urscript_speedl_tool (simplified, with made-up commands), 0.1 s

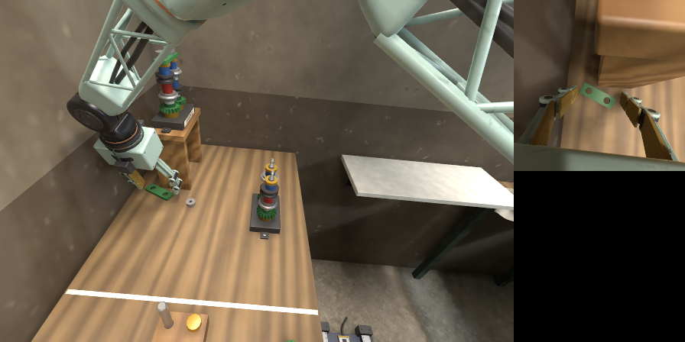R -279 526 560, 4 94 34, 99 0 -12, 108. Base. Camera 566, 5 62 78, 100 -8 0

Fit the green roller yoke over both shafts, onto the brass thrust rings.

speedl(in_tool([0.001, -0.005, 0.044, 0.00, 0.04, 0.02]), a=5)
rq_move(98)
set_base([0.000, 0.000, 0.00])
